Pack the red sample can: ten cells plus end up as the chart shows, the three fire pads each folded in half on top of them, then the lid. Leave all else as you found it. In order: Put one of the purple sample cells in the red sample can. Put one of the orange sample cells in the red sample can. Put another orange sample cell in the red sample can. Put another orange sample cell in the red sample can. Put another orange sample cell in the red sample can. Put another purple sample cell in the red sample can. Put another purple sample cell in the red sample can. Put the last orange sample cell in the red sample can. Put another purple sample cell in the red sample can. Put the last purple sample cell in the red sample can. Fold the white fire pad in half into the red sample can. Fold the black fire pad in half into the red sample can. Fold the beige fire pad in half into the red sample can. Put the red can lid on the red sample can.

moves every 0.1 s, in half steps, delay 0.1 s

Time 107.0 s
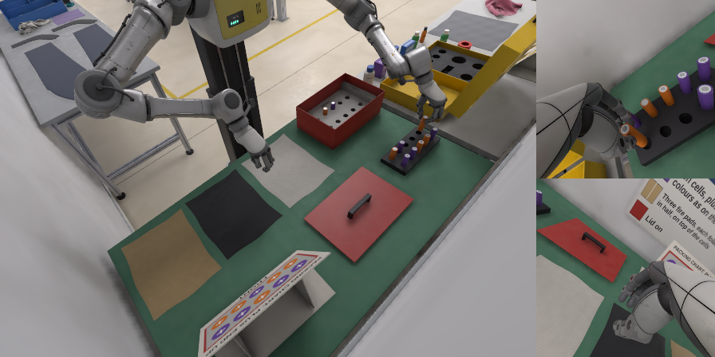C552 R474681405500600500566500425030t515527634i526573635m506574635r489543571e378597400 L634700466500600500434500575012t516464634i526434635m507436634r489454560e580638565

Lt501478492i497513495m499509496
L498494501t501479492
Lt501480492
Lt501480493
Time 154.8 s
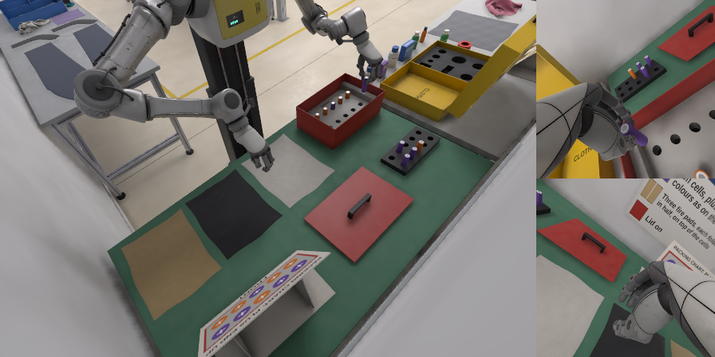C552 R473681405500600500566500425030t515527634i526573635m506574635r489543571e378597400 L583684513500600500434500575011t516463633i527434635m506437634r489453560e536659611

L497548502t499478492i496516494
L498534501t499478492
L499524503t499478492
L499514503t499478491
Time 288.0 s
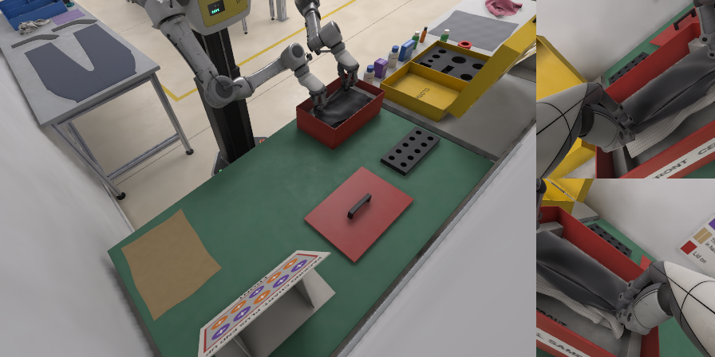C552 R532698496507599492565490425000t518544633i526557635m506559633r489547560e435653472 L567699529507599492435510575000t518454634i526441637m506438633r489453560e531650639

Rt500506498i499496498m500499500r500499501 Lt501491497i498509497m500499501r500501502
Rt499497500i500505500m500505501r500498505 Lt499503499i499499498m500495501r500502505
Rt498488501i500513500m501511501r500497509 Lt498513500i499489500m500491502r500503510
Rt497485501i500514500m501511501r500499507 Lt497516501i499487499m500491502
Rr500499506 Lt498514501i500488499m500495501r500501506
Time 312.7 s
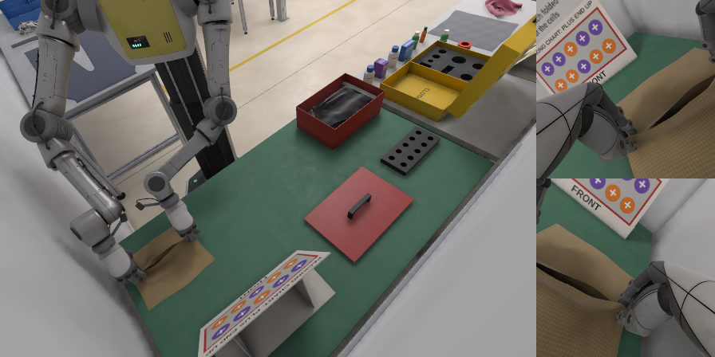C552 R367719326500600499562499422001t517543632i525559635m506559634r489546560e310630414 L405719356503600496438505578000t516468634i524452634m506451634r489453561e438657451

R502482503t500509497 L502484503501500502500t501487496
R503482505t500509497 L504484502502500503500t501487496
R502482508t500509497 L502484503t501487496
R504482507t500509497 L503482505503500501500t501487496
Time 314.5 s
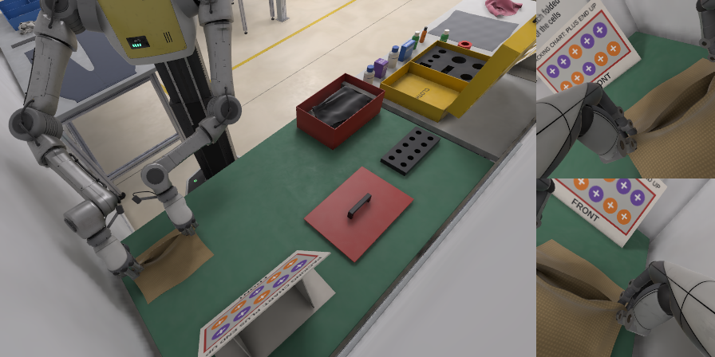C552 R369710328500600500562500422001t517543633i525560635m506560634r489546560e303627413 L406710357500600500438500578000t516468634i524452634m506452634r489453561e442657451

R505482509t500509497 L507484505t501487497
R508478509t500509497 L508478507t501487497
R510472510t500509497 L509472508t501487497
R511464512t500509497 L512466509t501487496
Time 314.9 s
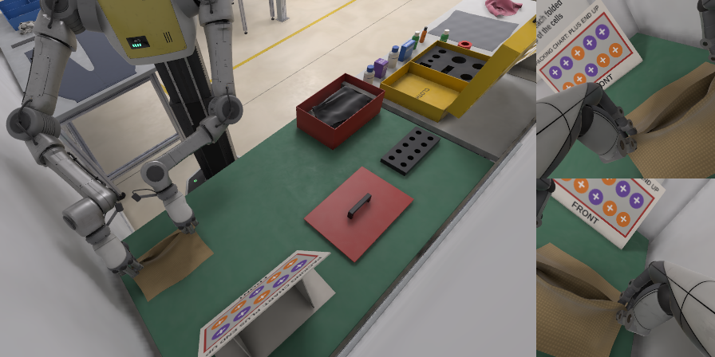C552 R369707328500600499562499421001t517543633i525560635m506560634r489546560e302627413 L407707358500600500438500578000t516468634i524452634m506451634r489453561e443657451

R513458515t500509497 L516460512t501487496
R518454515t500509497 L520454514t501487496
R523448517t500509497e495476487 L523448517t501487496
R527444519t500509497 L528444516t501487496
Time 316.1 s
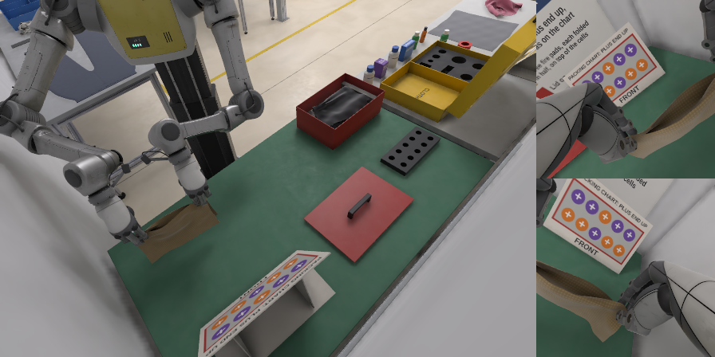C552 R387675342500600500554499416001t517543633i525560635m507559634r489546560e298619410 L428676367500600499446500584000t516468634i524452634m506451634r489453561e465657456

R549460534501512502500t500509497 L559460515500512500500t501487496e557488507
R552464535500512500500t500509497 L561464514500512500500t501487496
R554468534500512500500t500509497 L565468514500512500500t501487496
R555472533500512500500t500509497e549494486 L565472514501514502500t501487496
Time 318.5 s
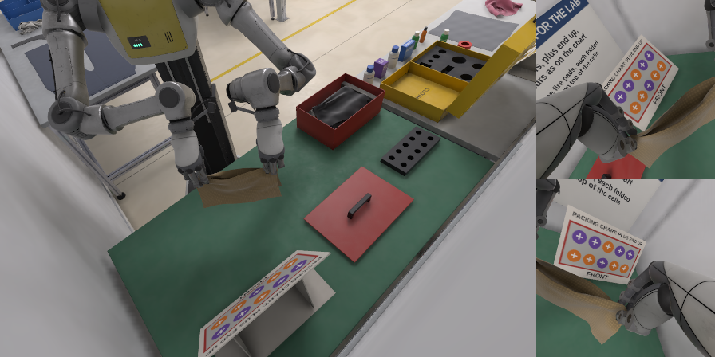C552 R435654370500600500513500401001t517543633i525559635m507559634r489546560e344619407 L483654374500600500487500599000t516467634i524452634m506451634r489453561e509642474

R498498501t500510497 Lt501487496
R496500500t500510497i499493498 L495498503t501487496
Rt500510497m499495498 Lt501487496
R494498501t501510497 Lt501487496
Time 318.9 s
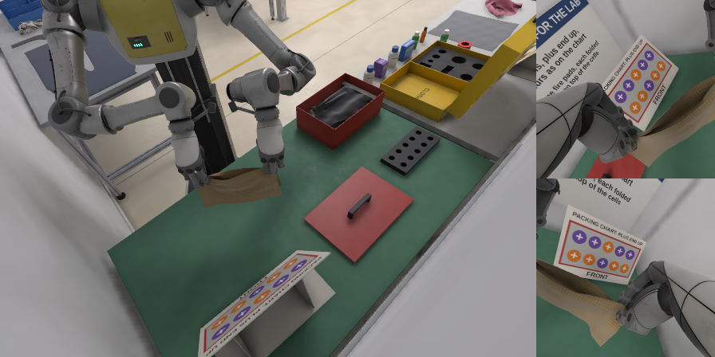C552 R435654370500600500513500401000t517543633i525560635m507559634r489546560e344619407 L483654374500600500487500599000t516467634i524452634m506451634r489453561e508642474

Rt501510497m500494498 L497496502t501487496
Rt501511496 Lt501487496
Rt501511496i499492497 Lt501487496
Rt501511496m499494497 Lt501487496
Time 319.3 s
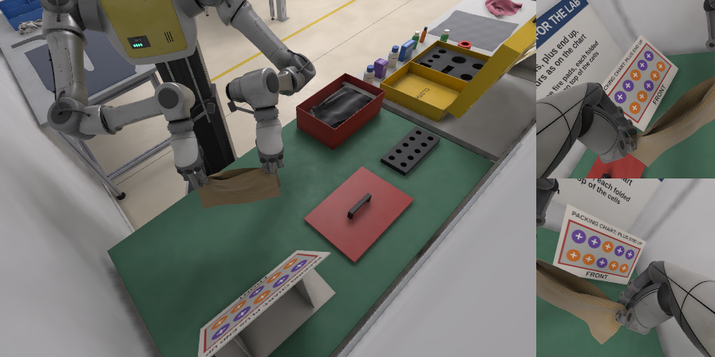C552 R435654370500600500513500401000t517543633i525559635m507559635r489546560e344619407 L483654374500600500487500599000t516467634i524452634m506451634r489453561e508642474

Rt501511496 Lt501487496
Rt501511496 Lt501487496
Rt501511496 Lt501487497
Rt501511496 Lt501487497
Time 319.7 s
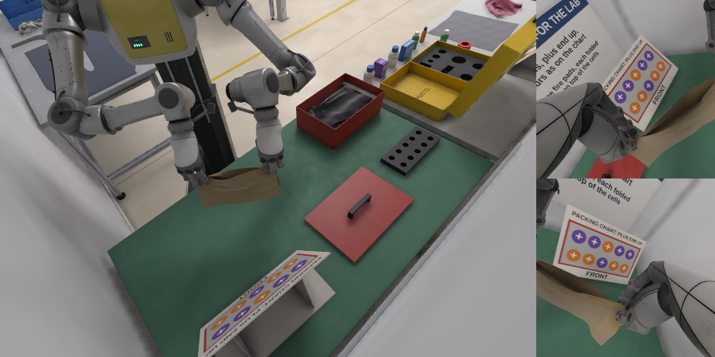C552 R435654370500600500513500401000t517543633i526559635m506559635r489546560e344619407 L483654374500600500487500599000t516468634i524452634m506451634r489453561e508642474

Rt501511496 Lt501487497
Rt501511496 Lt501487496
Rt501511496 Lt501487496
Rt501511496 Lt501487496
Rt501511496 Lt501487496 B499503505
Rt501511496 Lt501487496 B495511515
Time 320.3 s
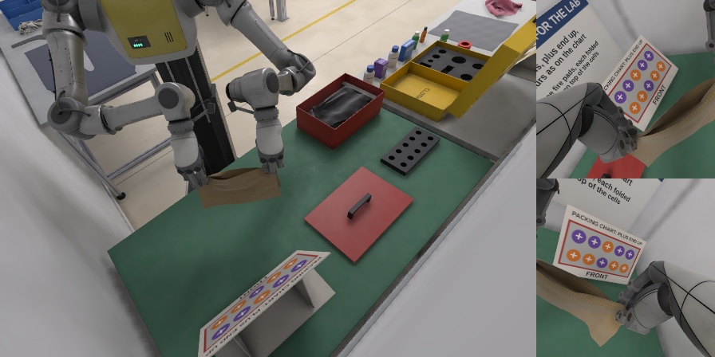C552 R435654370500600500513500401000t517543633i526559635m506559635r489546560e344619407 L483654374500600500487500599000t516467634i524452634m506451634r489453561e508642474

Rt501511496 Lt501487496 B490520528
Rt501511496 Lt501487496 B485529542
Rt501511496 Lt501487496 B481537554
Rt501511496 Lt501487496 B477543563
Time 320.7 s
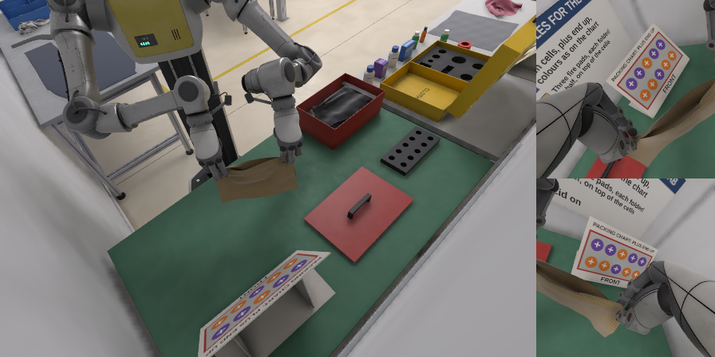C552 R457654382500600500522500403000t517543633i526559635m506559635r489546560e369619411 L505654390500600500477500597000t516468634i524452634m506451634r489453561e524642498

Rt501511496 Lt501487496 B474547570
Rt501511496 Lt501487496 B473550574
Rt501511496 Lt501487496 B473551575
Rt501511496 Lt501487497 B473550574
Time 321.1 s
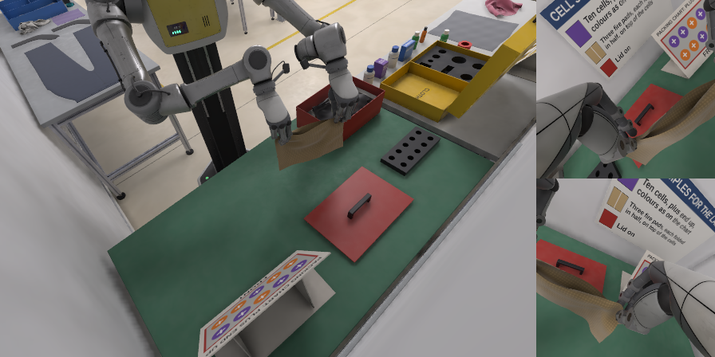C552 R499654410500600500540500408000t517543633i526559635m506558635r489546560e401619421 L544654428500600500460500592000t516468634i524452634m506451634r489453561e541642531

Rt501511496 Lt501487497 B474547570
Rt501511496 Lt501487496 B477542563
Rt501511496 Lt501487496 B481537554
Rt501511496 Lt501487496 B485529542
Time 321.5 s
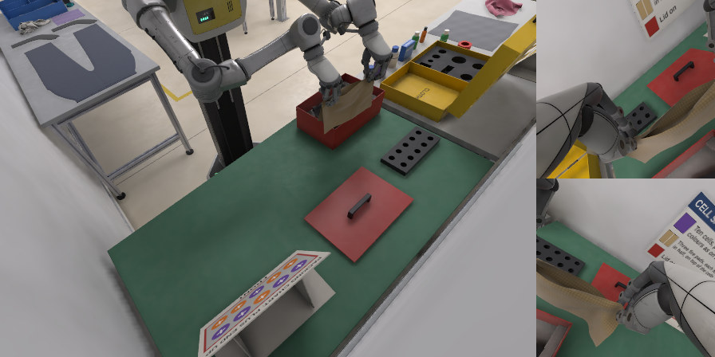C552 R538654451499600500558500418000t517543633i526559635m506558635r489546560e439619441 L578654478499600500442500581000t516467634i524452634m506451634r489453561e553642577

Rt501511496 Lt501487496 B490520530
Rt501511496 Lt501487496 B495510516
Rt501511496 Lt501487496
Rt501511496 Lt501487496
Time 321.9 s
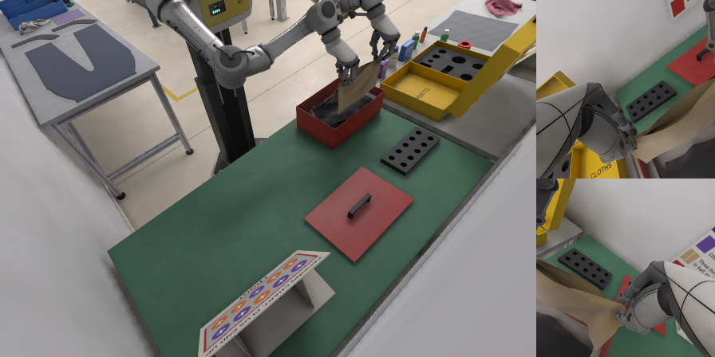C552 R552654472500600499565500424000t517543633i526559635m506558635r489546560e455619452 L590654502499600499434500576000t516468634i524452634m506451634r489453561e556642598

Rt501511496 Lt501487496
Rt501511496 Lt501487496
Rt501511496 Lt501487496
Rt501511496 Lt501487497
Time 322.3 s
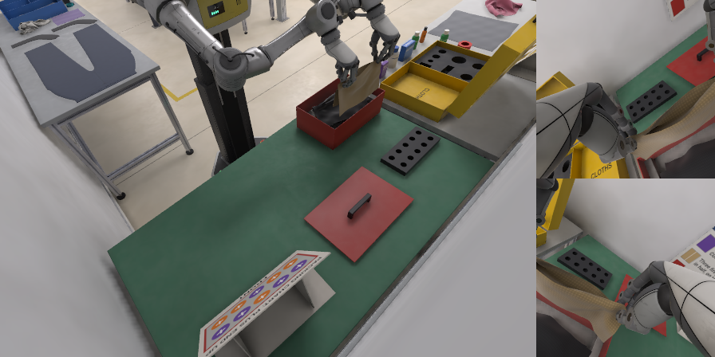C552 R551654471500600500565500424000t517543633i526559635m506558635r489546560e455619452 L589654501500600500434500576000t516468634i524452634m506451634r489453561e556642599

Rt501511496 Lt501487497
Rt501511496 Lt501487496
Rt501511496 Lt501487496
Rt501511496 Lt501487496
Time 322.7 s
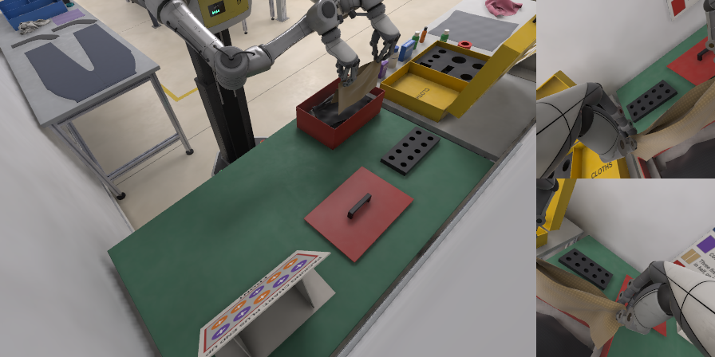C552 R551654471500600500565500424000t517543633i526559635m506558635r489546560e455619452 L589654501500600500434500576000t516467634i524452634m506451634r489453561e556642599

Rt501511496 Lt501487496
Rt501511496 Lt501487496
Rt501511496 Lt501487496
Rt501511496 Lt501487496
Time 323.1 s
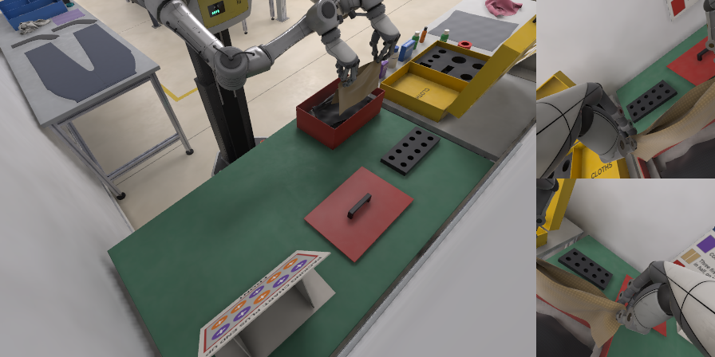C552 R552654471500600500565500424000t517543633i526559635m506558635r489546560e455619452 L589654501500600500434500576000t516468634i524452634m506451634r489453561e556642599

Rt501511496 Lt501487496
Rt501511496 Lt501487496
Rt501511496 Lt501487496
Rt501511496 Lt501487497
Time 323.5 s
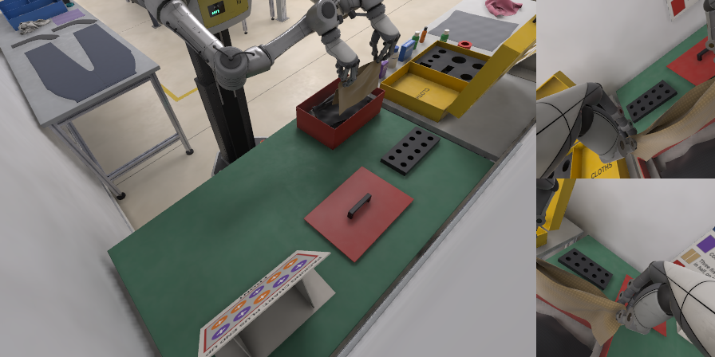C552 R551654471500600500565500424000t517543633i526559635m506558635r489546560e455619452 L589654501500600500434500576000t516468634i524452634m506451634r489453561e556642599

Rt501511496 Lt501487497
Rt501511496 Lt501487497
Rt501511496 Lt501487496
Rt501511496 Lt501487496
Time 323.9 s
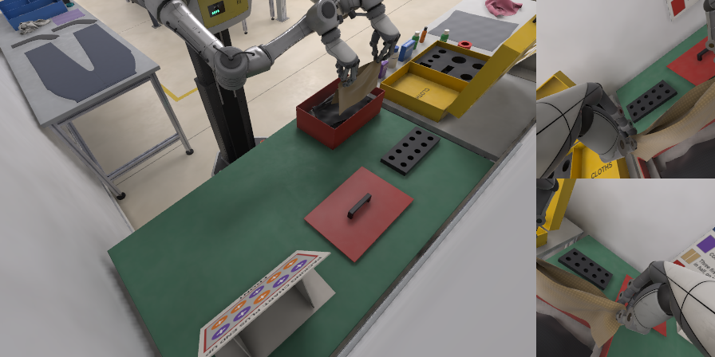C552 R552654471500600500565500424000t517543633i526559635m506558635r489546560e455619452 L589654501500600500434500576000t516467634i524452634m507451634r489453561e556642599

Rt501511496 Lt501487496
Rt501511496 Lt501487496
Rt501511496 Lt501487496
Rt501511496 Lt501487496
Rt501511496 Lt501487496
R499498498t501511496 L499498498t501487496
R503500494499500498500t501511496 L503500494499500498500t501487496
R511504487496500498500t501511496 L511502487496500498500t501487496
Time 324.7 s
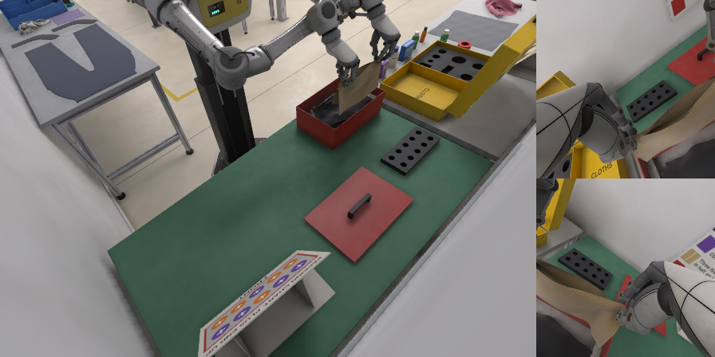C552 R552654471500600500565500424000t517543633i526559635m506558635r489546560e455619452 L590654501500600500434500576000t516468634i524452634m506451634r489453561e556642598

R516506479496500498500t501511496 L517506481496500498500t501487496
R522508474495500496500t501511496 L523508475495500496500t501487496
R526510469494500494500t501511496 L526510469494500494500t501487496
R527510466493500492500t501511496 L530510467493500492500t501487497
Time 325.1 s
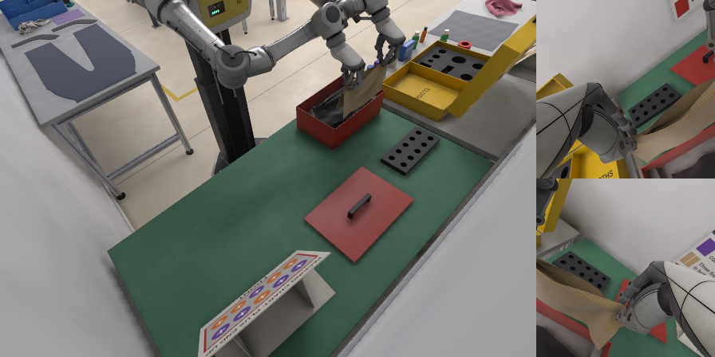C552 R557656466502600497565496424000t517543633i526559635m506558635r489546560e456618453 L595656496502600497435504576000t516468634i524452634m506451634r489453561e556642596

R529510465493500492500t501511496 L530510467493498492500t501487497
R530514467493498492500t501511496 L530514467492498493500t501487496
R529520470493498492500t501511496e512496509 L526522469492500493500t501487496
R521528476491500492500t501511496e509502511 L521530476492500493500t501487496
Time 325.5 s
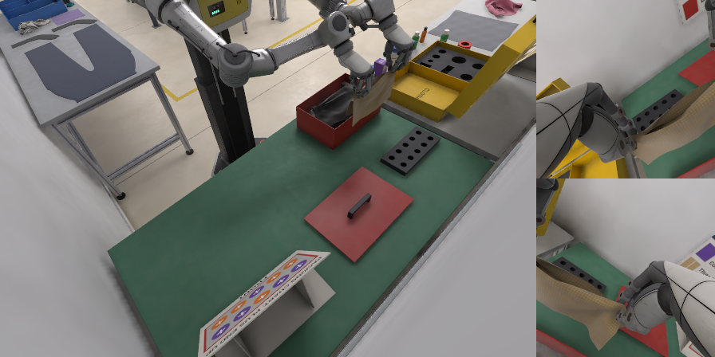C552 R564659459506600492565490425000t517543633i526559635m506559635r489546560e458618454 L602659489506600492434510575000t516467634i524452634m506451634r489453561e556642591

R513538483492500493500t501511496 L514538485492500493500t501487496
R503546494493500492500t501511496 L506546494493500492500t501487496
R497548502495500491500t501511496 L497550502493500492500t501487496
R491548508t501511496 L490548506494500494500t501487496
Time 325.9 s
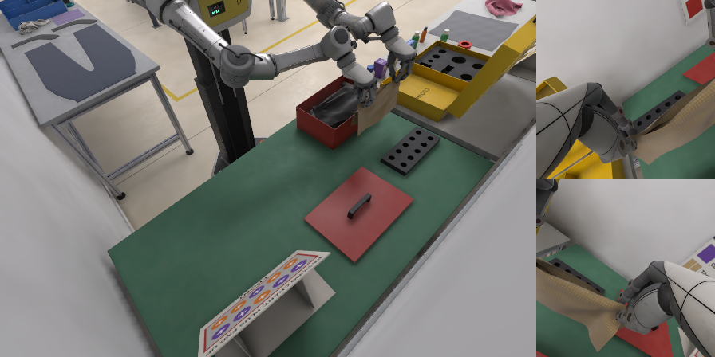C552 R567668455511599487565483426000t517543633i526559635m506559635r489546560e459620457 L605669486510599488435516574000t516467634i524452634m506451634r489453561e553646590

R487548510495500496500t501511496 L485548511495498496500t501487496
R482544517t501511496 L480544518t501487496
R475536525t501511496e490522506 L475536525t501487496
R469528531t501511496e487518501 L469526531t501487496
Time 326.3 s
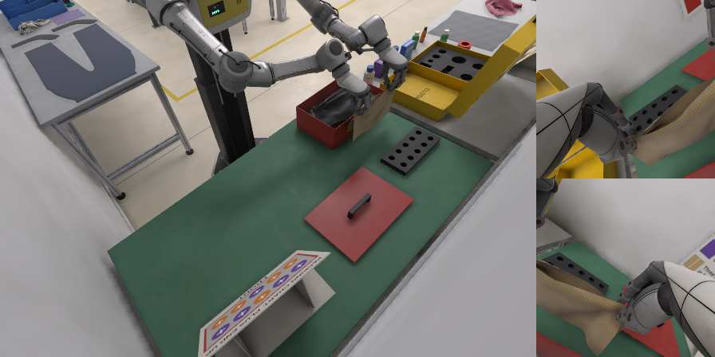C552 R564679459513598485564480426000t517543633i526559635m506559635r489546560e455628459 L602680489513598485435520573000t516468634i524452634m506451634r489453561e545653595

R465518536t501511496 L467518535t501487496
R464512539t501511496 L464512539t501487497
R464510539t501511496 L464510539t501487497
R464508539t501511496 L464508539t501487496
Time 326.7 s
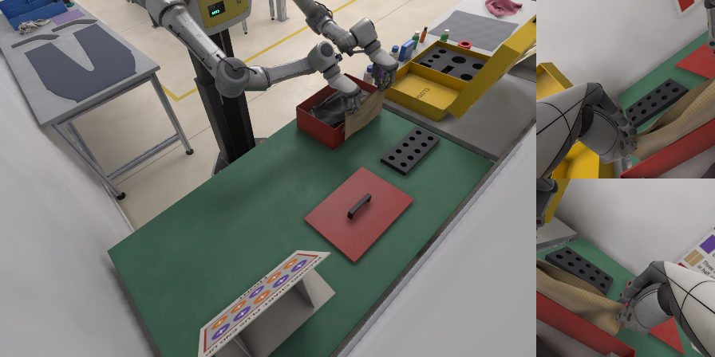C552 R558682466513598484564480426000t517543633i526559635m506559635r489546560e452631459 L596683496513598485435520573000t516468634i524452634m506451634r489453561e541656602

R464508539t501511496 L463506537t501487496
R467506535t501511496e489512501 L467506535t501487496
R472506527t501511496 L473506529t501487496
R480504521t501511496 L480504521t501487496
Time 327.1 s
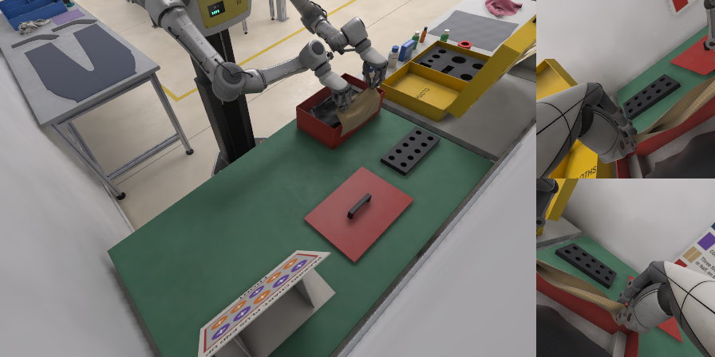C552 R551684473513598484564480426000t517543633i526559635m506559635r489546560e449636460 L589685504513598485435520573000t516467634i524452634m506451634r489453561e536658610

R485502513t501511496 L485502513t501487496
R491500508t501511496 L491500508t501487496
Rt501511496 Lt501487496
R497498502t501511496 Lt501487496
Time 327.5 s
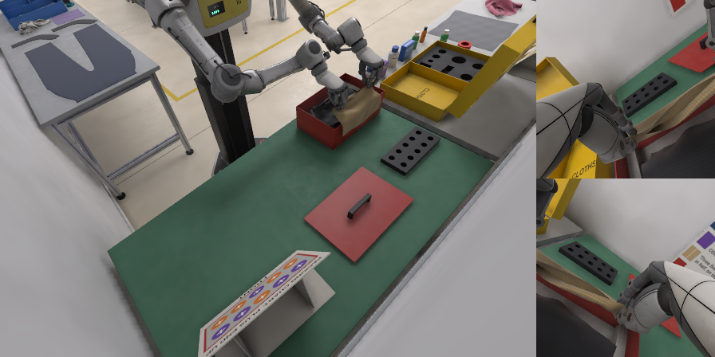C552 R549685476513598485564480426000t517543633i526559635m506559635r489546560e447637460 L587685506513598485435520573000t516467634i524452634m506451634r489453561e534659614

Rt501511496 Lt501487496
Rt501511496 Lt501487497
Rt501511496 Lt501487497
Rt501511496 Lt501487496
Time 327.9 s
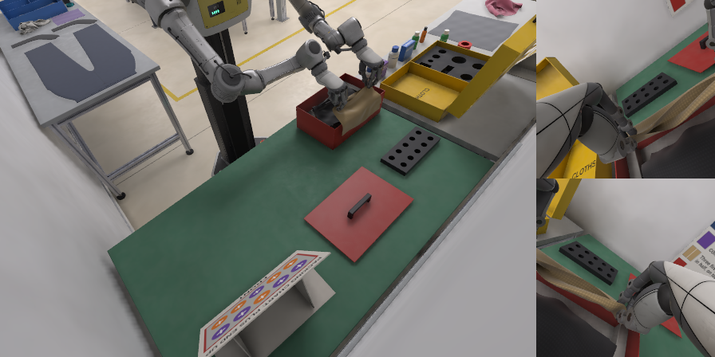C552 R549685476513598485564480426000t517543633i526559635m506559635r489546560e447637460 L587685506513598485435520573000t516467634i524452634m506451634r489453561e534659614

Rt501511496 Lt501487496
Rt501511496 Lt501487496
Rt501511496 Lt501487496
Rt501511496 Lt501487496
Rt501511496 Lt501487496
R495498503t501511496 L495498503t501487496
R492500507t501511496 L491500508t501487496
R486502512t501511496 L486502512t501487496
R482504517501500502500t501511496 L482504517501500502500t501487496
R480506521t501511496 L479506524t501487496
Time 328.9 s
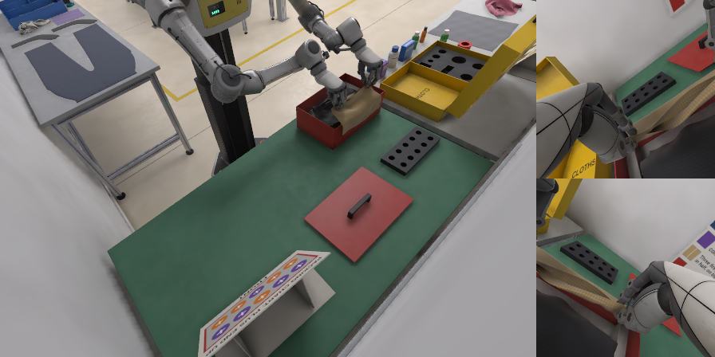C552 R548686478513598485564480426000t517543633i526559635m506559635r489546560e447638461 L586686508513598485435520573000t516467634i524452634m506451634r489453561e533659615

R477508525503500501500t501511496 L475508525503500501500t501487497e493496525
R475510525504500502500t501511496 L475508525503500501500t501487497e493496525
R476510523t501511496 L475510525504500502500t501487496e490498522
R477510525502500503500t501511496 L474512524t501487496e488500519
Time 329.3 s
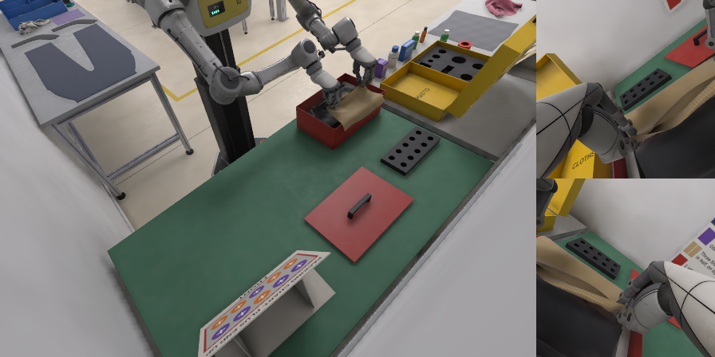C552 R543688483511598487564483426000t517543633i526559635m506559635r489546560e444641462 L581688513512598487435518574000t516467634i524452634m507451634r489453561e530659622

R476512523504500502500t501511496 L474512524504502502500t501487496e486502520
R476512523504500502500t501511496 L477512525504502502500t501487496e487502517
R476514523t501511496 L477514525502500503500t501487496e486500520
R479516524502500503500t501511496 L476516523502500503500t501487496
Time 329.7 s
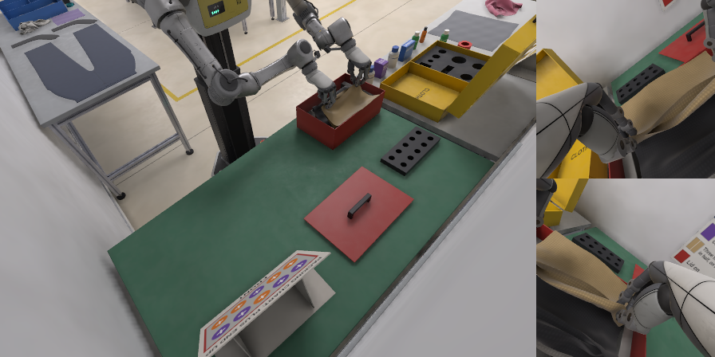C552 R539690487510599488565485425000t517543633i526559635m506559635r489546560e443644463 L577691518510599489435515575000t516467634i524452634m506451634r489453561e527659625

R479516524t501511496e497508506 L476516523504500502500t501487496
R480514521503500501500t501511496 L480516521t501487496
R480514518503500501500t501511496 L481516520t501487496
R484512516t501511496 L484512516501500502500t501487496
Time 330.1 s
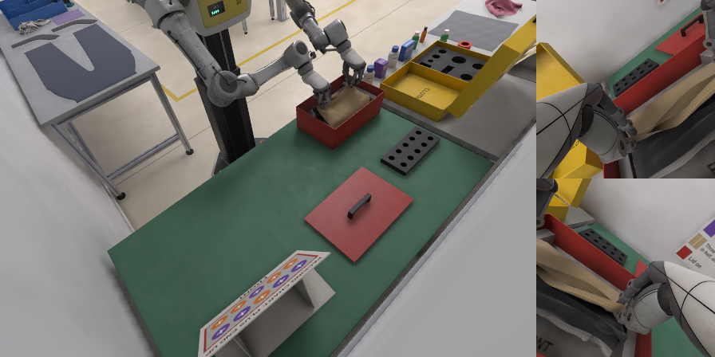C552 R535694492508599490565487425000t517543633i526559635m506559635r489546560e441646465 L572695523508599490435513575000t516467634i524452634m506451634r489453561e523659629

R488508511t501511496 L486508512t501487496
R492504507t501511496 L491504508t501487497
Rt501511496 Lt501487497
Rt501511496 Lt501487496
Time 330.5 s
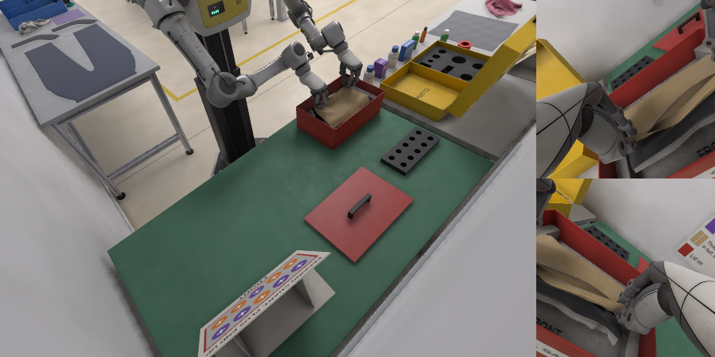C552 R533696495508599490565488425000t517543633i526559635m506559635r489546560e440648466 L570697526507599491435512575000t516467634i524452634m506451634r489453561e520660632

Rt501511496 L497498499t501487496
Rt501511496 Lt501487496
R496500500t501511496 L497498502t501487496
R494500501503500501500t501511496 L496500505503500501500t501487496
R493502504t501511496 L495502507t501487496
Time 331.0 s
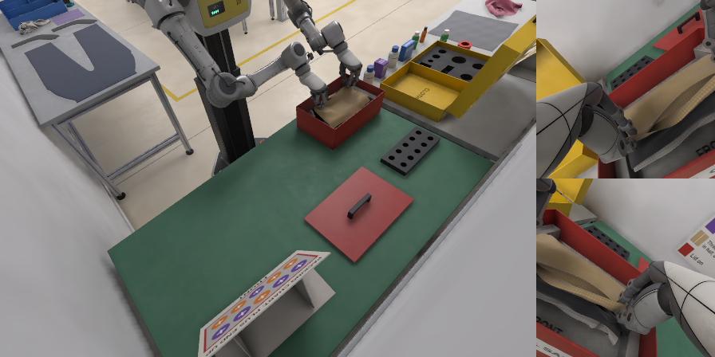C552 R533697495508599491565488425000t517543633i526559635m506559635r489546560e440648466 L570697526507599491434512575000t516467634i524452634m506451634r489453561e520660632

R493502504501500502500t501511496 L494502506501500502500t501487496
R493500504501500502500t501511496 L496500505501500502500t501487496
Rt501511496 Lt501487496
Rt501511496 Lt501487496
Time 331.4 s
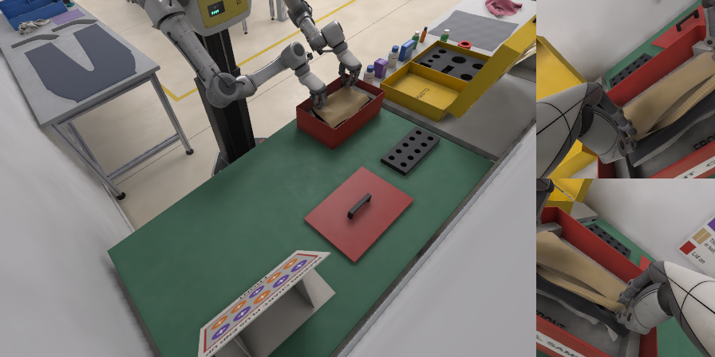C552 R532697496506599492565490425000t517543633i526559635m506559635r489546560e439648467 L569698527506600492434510575000t516467634i524452634m506451634r489453561e521659633

Rt501511496 Lt501487496
Rt501511496 Lt501487496
Rt500508497i498495498m500496498r500500501 Lt501489497i500501499m500501498r500500501
Rt499498499i499503499m501504499r500498505 Lt500495499i502490502m500490501r500502505
Rt498489501i500511500m501512501r500500507 Lt499502500i502481502m500482501r500501506
Rt498486501i500513500m500514501r500498509 Lt499504501i502477502m500481501r500503508
Rt498488501r500498507 Lt499506501i501482500m500485501r500502507
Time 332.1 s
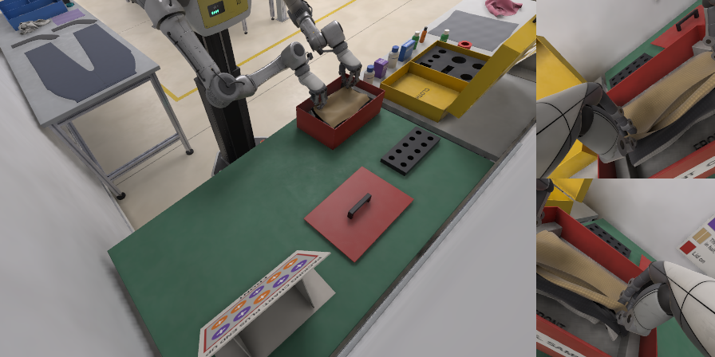C552 R532697496506599492565490425006t517540633i525563635m507563634r489545564e439648467 L569698527506600492434510575005t516465633i525445636m507442634r489455565e521659633

Rm500504500r500498504 Li500490500
Li499497500r500500502
hold
hold
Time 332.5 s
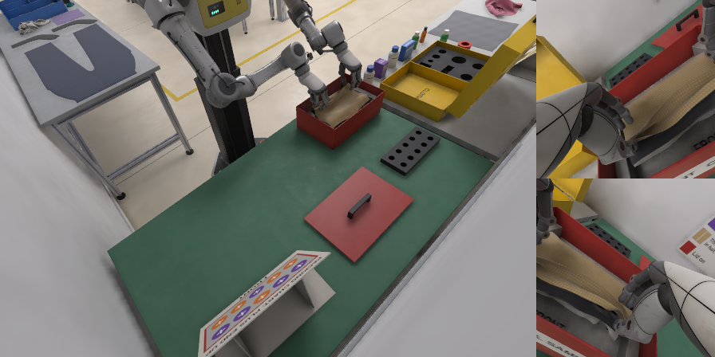C552 R532697496506599492565490425028t515529634i525573635m507573635r489543571e439648467 L569698527506600492434510575027t515471634i525427636m507427635r489457572e521659633

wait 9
L497496502
R497494502 L497494502
R495488503501500502500 L495486503
R491482505 L491480505503500501500
R491474508504500502500 L491472508504500502500
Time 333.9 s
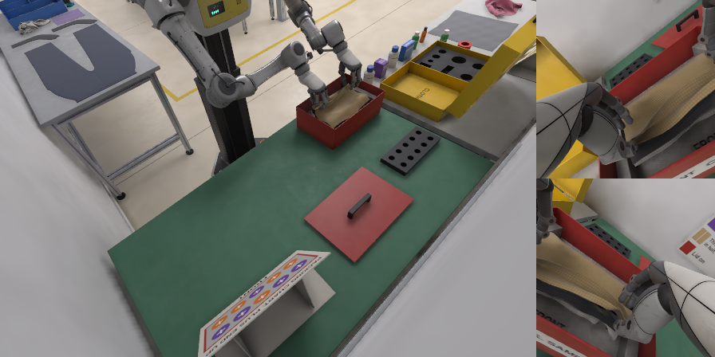C552 R531696496506600493565491425028t515528634i525573635m507573635r489543571e440648466 L569696528506600493434510575027t515471634i525427636m507427635r489457572e521659633

R491470508504500502500e507490492 L491468508504500502500
R491466508504500502500 L491464508505500504500
R492464507505500504500 L492464507505500504500
R492464507505500504500 L494462506505500504500
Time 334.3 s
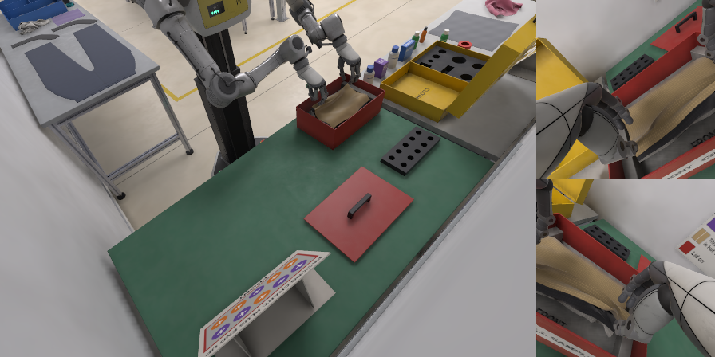C552 R530689498504600495565494424028t515528634i525573635m507573635r489543571e441647465 L567690529504600496434506575028t515471634i525427636m507427635r489457572e525656634

R492464507505500504500 L493462504505500504500
R494466506 L493464504505500504500
R495466503502500503500 L495468503504500502500
R495474503502500503500 L495472503504500502500
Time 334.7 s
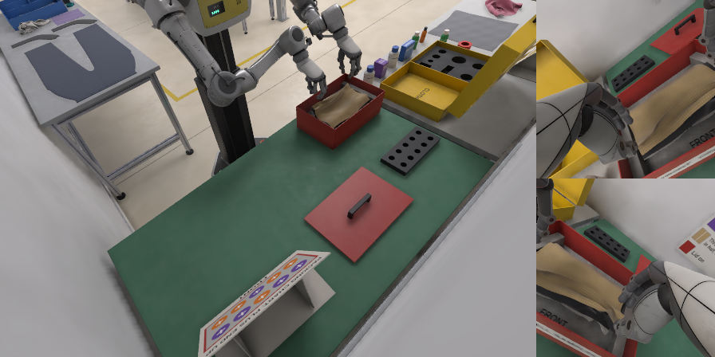C552 R529683499502600498565497424028t515528634i525573635m507573635r489543571e442646465 L566683530501600498434502575028t515471634i525427636m507427635r489457572e528654634

R495480503 L497480502
R497488502501500502500e506490494 L497488502
L497494502
hold
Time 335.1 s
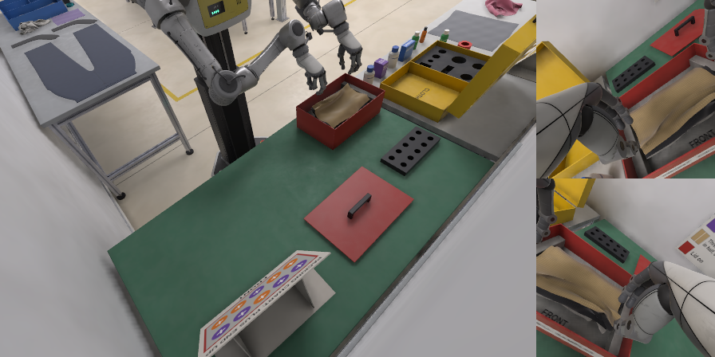C552 R528679499500600499566500424028t515528634i525573635m507573635r489543571e443644464 L566679531500600500434500575028t515471634i525427636m507427635r489457572e531653633

hold
L497498499
B504501506
B514503520
B526506538
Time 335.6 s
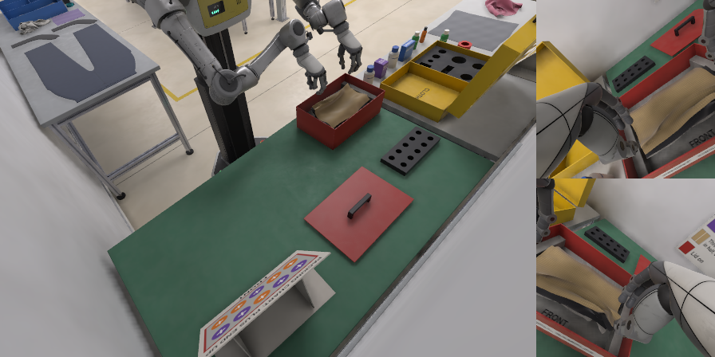C552 R530679500500600499567500425028t515528634i525573635m507573635r489543571e448644463 L567679532500600500433500574028t515471634i525427636m507427635r489457572e531653634

B536508551
B540509557
B538509555
B530508545
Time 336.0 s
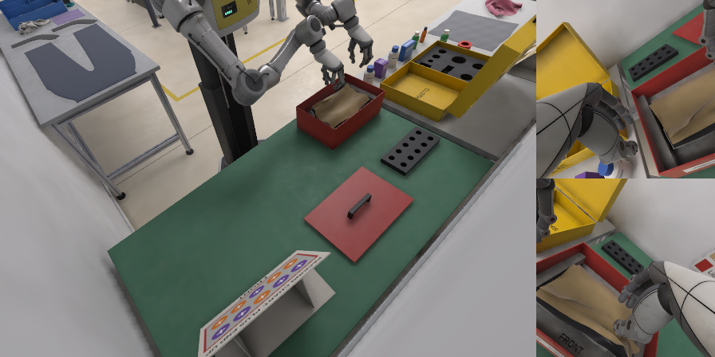C552 R553679507499600500577500436028t515528634i525573635m507573635r489543571e478644459 L585680544499600500423500563028t515471634i525427636m507427635r489457572e533653641

B518504527
hold
hold
hold
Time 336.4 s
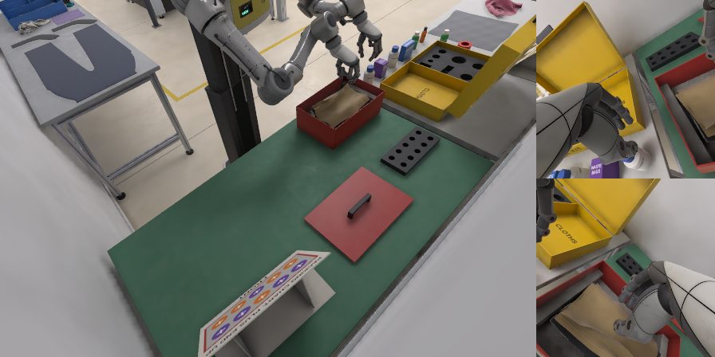C552 R562679513499600499581500442028t515528634i525573635m507573635r489543571e486644459 L591679552500600500418500558028t515471634i525427636m507427635r489457572e533653644

hold
hold
hold
hold
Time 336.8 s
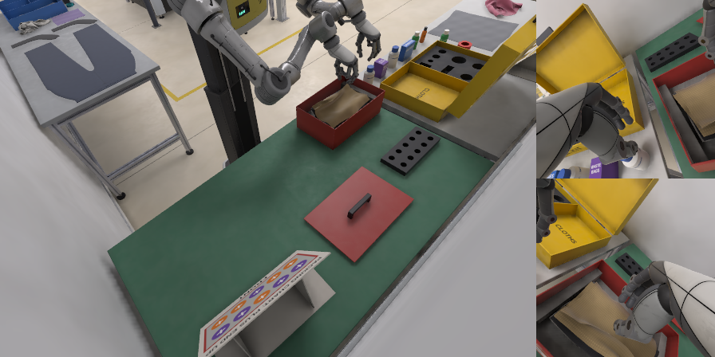C552 R561679513500600499581500441028t515528634i525573635m507573635r489543571e486644459 L591679552500600500419500558028t515471634i525427636m507427635r489457572e533653643

hold
hold
hold
R499500489t499496500i500504500m500504500
